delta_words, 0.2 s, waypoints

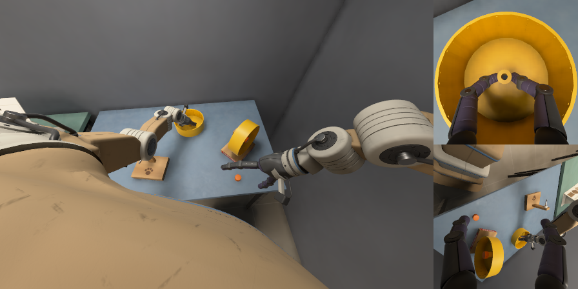R 85 422 154, -54 84 10, -81 -55 20, 126, tips 0 -74 146, 0 74 147. L -169 692 600, 16 85 49, 95 0 -30, 16, tips 0 15 145, 0 -18 146. Base. Camera 721, 0 84 54, 100 0 0

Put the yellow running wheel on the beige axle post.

R right 0i500500500 L up 20 near 1 tipright 1 close 15t500476487i500538478 B500500500
